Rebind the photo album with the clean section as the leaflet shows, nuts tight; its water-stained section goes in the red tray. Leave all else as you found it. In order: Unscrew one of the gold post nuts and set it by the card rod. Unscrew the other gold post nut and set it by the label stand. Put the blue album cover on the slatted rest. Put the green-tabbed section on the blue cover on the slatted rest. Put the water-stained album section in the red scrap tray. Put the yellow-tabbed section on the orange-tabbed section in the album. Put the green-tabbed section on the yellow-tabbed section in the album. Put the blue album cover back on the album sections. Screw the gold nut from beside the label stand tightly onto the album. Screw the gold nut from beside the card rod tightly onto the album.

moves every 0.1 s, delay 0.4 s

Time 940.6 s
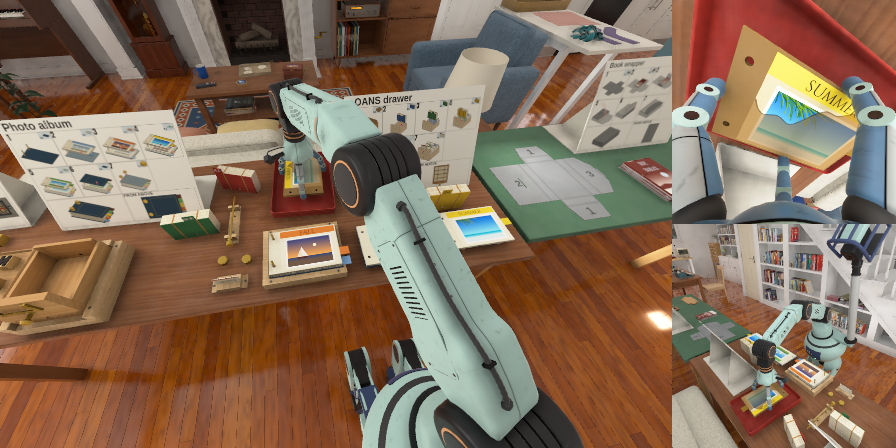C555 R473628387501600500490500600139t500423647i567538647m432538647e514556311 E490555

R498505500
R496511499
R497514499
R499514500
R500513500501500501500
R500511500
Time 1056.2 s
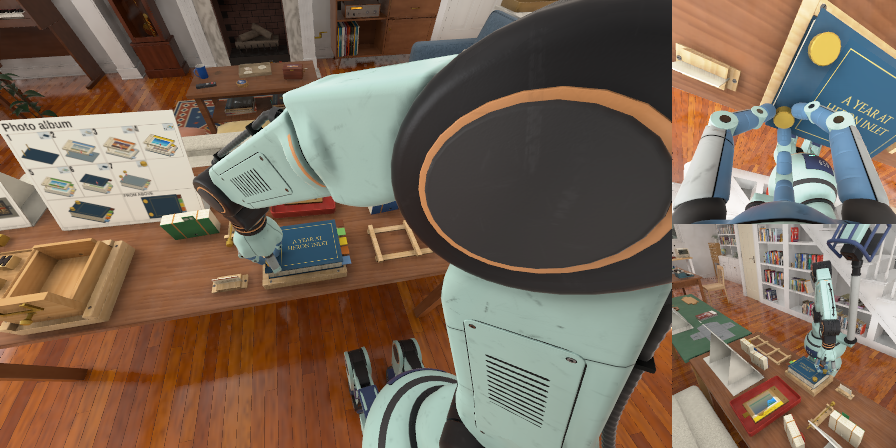C555 R460622311500600500600500509024t500480646i517509647m483511647e523514271 E490555

R500500500500475500500t500499500
R500500500500453500500
R500500500499443500500
R500500500499442500500
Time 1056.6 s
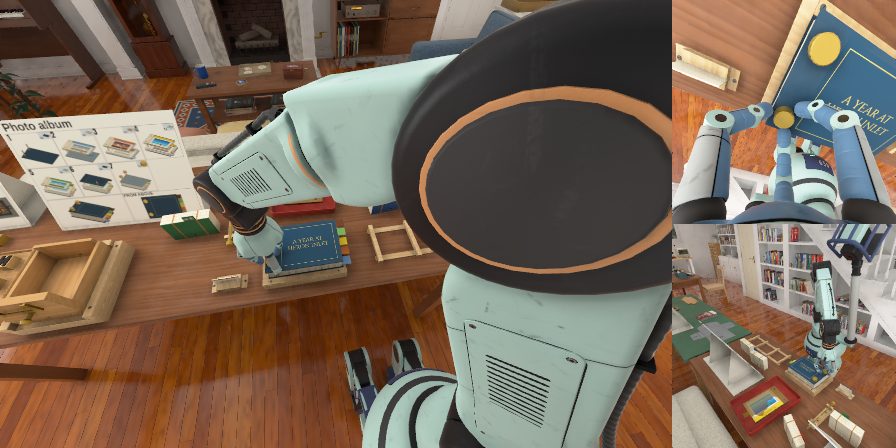C555 R460622311500600500600500510031t500477646i520511647m480512647e523514271 E490555

R500500500500441500500
R500500500500441500500
R500500500499441500500
R500500501499442500500
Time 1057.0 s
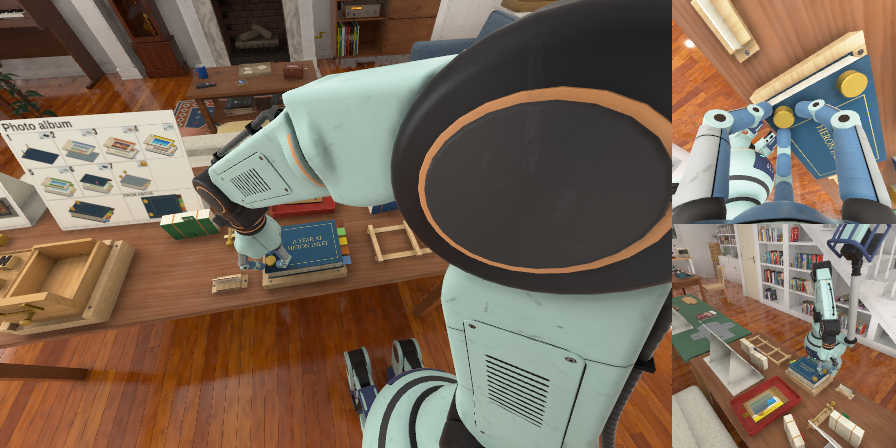C555 R460622311500600500570500571032t500476646i521512647m479512647e523514271 E490555

R500500501499441500500
R500500500500441500500
R500500499500440501500
R500500500499441500500
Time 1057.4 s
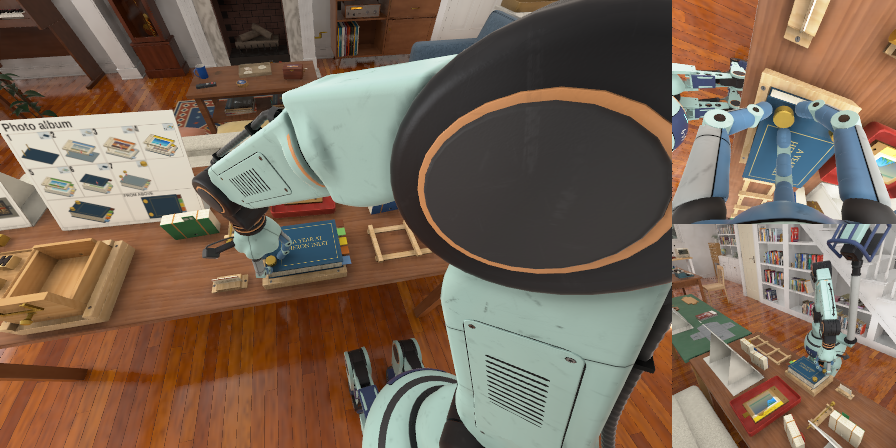C555 R460622311500600500489500599032t500476646i521512647m479512647e523514271 E490555

R500500500499441500500
R500500500500441500500
R500500500500441500500
R500500500499441500500
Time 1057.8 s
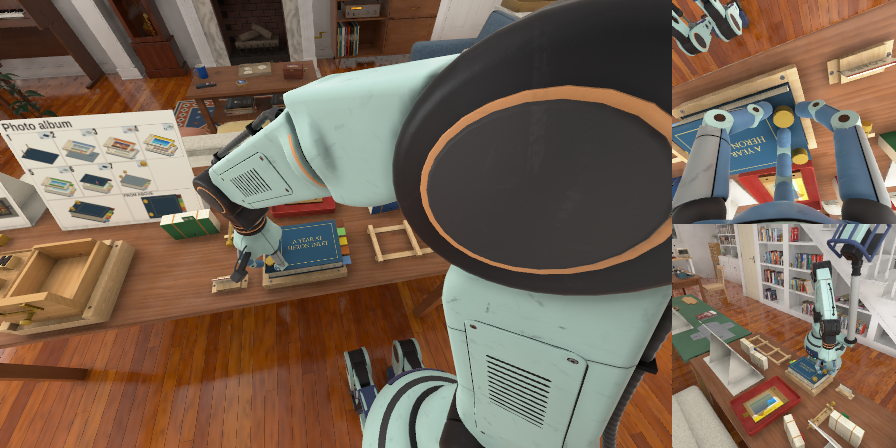C555 R460622311500600500416500554032t500476646i521512647m479512647e523514271 E490555

R500500500499441500500
R500500500500441500500
R500500500500440501500
R500500500500440501500
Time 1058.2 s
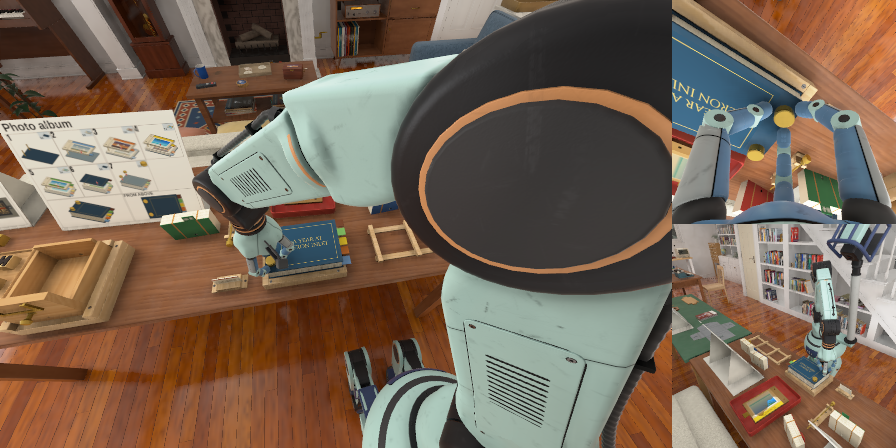C555 R460622311500600500405500468032t500476646i521512647m479512647e523514271 E490555

R500500500500441500500
R500500500500442500500
R500500500500440500500
R500500500500445500500t500504500i495498500m505497500
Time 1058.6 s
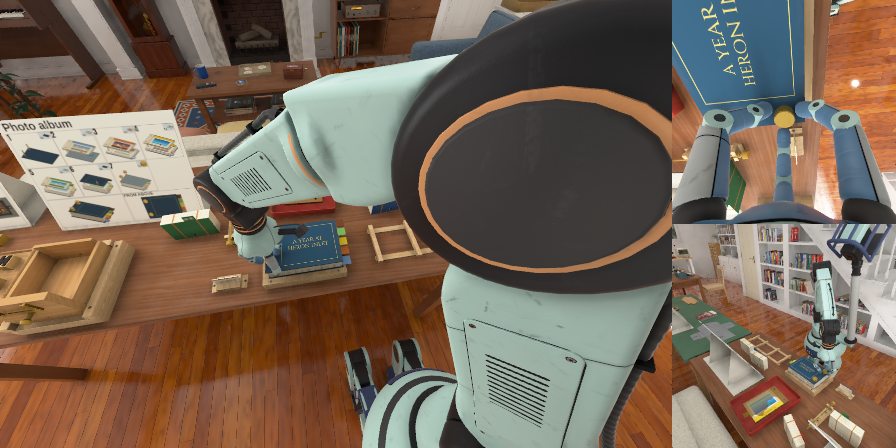C555 R460622311500600500466500406032t500476646i521512647m479512647e523514271 E490555

R500500500500464500500
Rt500504500i495498500
Rt500504500i495497500m505497500
Rt500504500i499499499m501500499
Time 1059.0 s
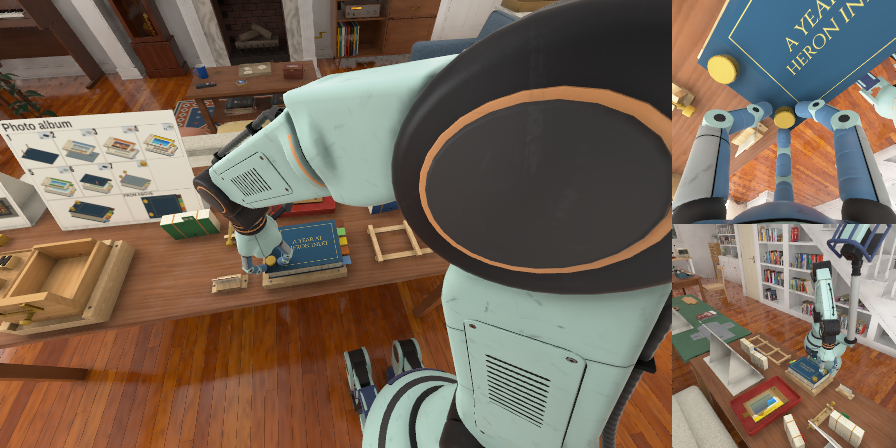C555 R460622311500600500551500414032t500476646i521512647m479512647e523514271 E490555

R500500500t500504500i500500499m501500499
Rt500502499i495497498m506497498
Rt500506497i488493495m512493495
Rt500510494i482490491m518490491
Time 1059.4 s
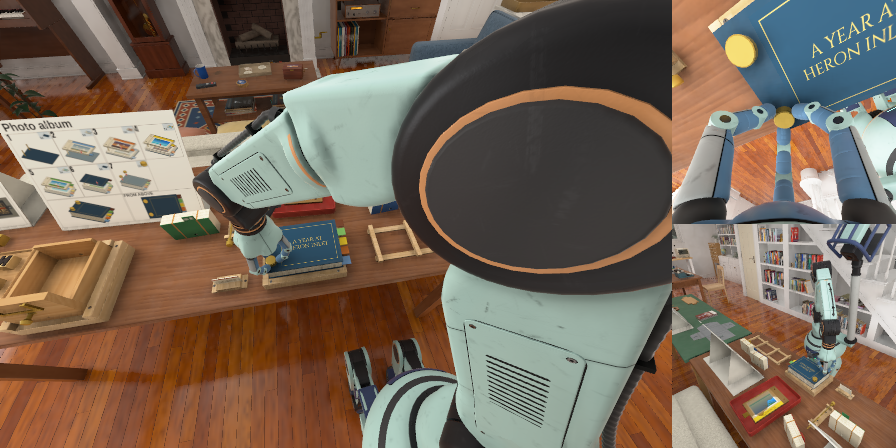C555 R460622311500600500567500426022t500481646i516510647m483509648e523514271 E490555

Rt500512494i482490490m519490490
R500499500500504500500
R500499500500524500500
R500499500500545500500
R500499500500555500500i482492490
R500499500500558500500
R500499500500558500500
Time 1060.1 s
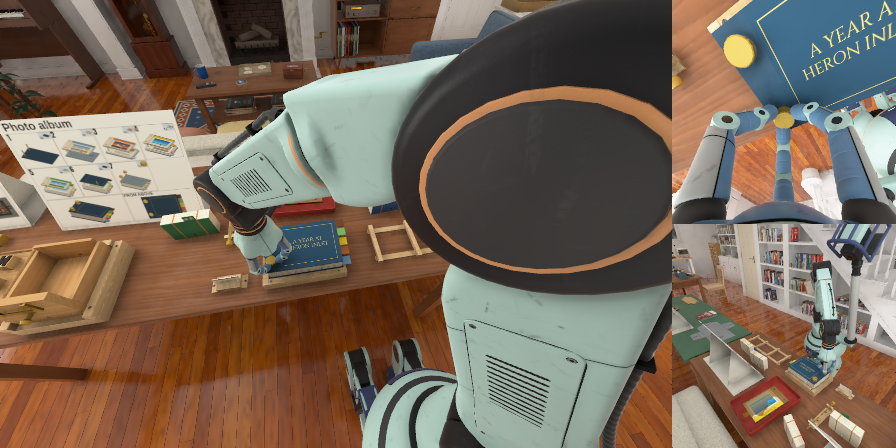C555 R460622311500600500565500424019t500483646i515508647m484508647e523514271 E490555

R500499500500557500500
R500499500500559499500
R500499500500558499500i481493490m517489490
R499499500501559500500
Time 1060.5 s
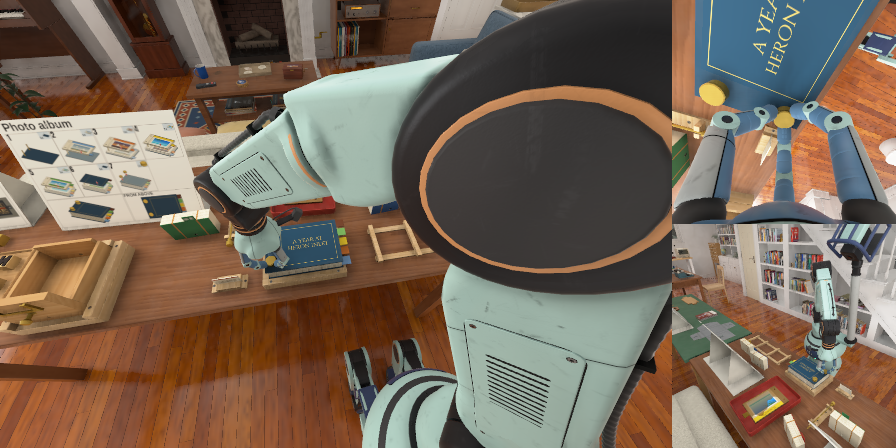C555 R460622311500600500494500400019t500483646i516508647m485509647e523514271 E490555

R500500500501558500500
R500499501500558500500
R500499501500558500500
R500499501500559500500
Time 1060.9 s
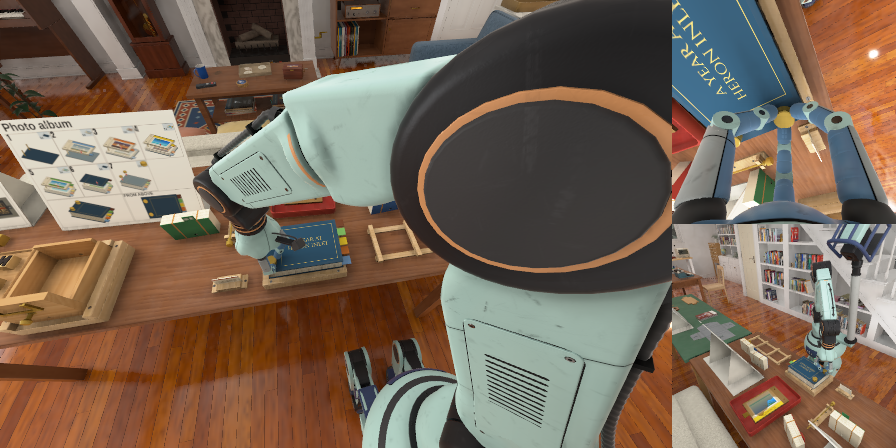C555 R460622310500600500420500440019t500483646i516508647m485509647e523514271 E490555

R500499500500559500500
R500500500500558500500i480494490m516489490
R500500501501559499500
R500499501501558499500
